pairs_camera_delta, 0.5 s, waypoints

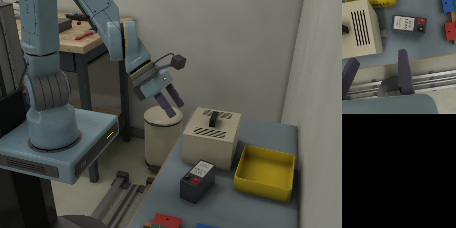R 0 -6 796, 56 82 12, -28 33 -90, 66. Camera 544, 1 -88 -47

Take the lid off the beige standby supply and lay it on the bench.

position x=+133 y=-16 z=+51 rotation rx=+5.9 ry=+15.5 rz=+4.8
